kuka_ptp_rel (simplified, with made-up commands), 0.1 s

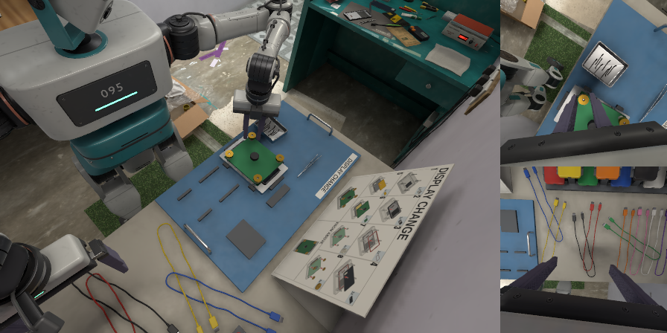R joints 110 46 -87 95 106 -106 51, 460 -241 1059, 0 0 -100, 0 -100 0, 128. L joints 90 82 -82 137 96 -95 -168, 300 309 925, 0 0 -100, 69 72 0, 31. Torso joints 326. Base. Camera 661 -81 1598, -35 39 -85, 65 76 8

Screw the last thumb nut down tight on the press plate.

R: PTP_REL {A1 -0.31, A2 0.19, A3 -0.13, A4 0.37, A5 -0.22, A6 0.38, A7 0.07}
L: PTP_REL {A1 0.71, A2 0.09, A3 -1.55, A4 0.13, A5 -0.59, A6 0.65, A7 11.95}
L: GRIP(39.8)
SET_torso({t1 3.4})
